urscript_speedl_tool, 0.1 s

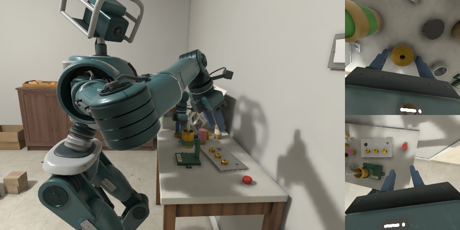R 144 193 614, 44 87 24, 46 1 -89, 40. L 57 407 1108, -1 100 -1, 27 -1 -96, 74. Base. Camera 1208, 1 26 96, 100 -4 0

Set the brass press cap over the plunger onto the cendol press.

speedl(in_tool([0.000, 0.000, 0.000, 0.00, 0.00, 0.00]), a=5) # right
rq_move(163) # right
speedl(in_tool([-0.001, -0.002, 0.018, 0.00, 0.00, 0.00]), a=5) # left
rq_move(83) # left
set_base([0.000, 0.000, 0.00])
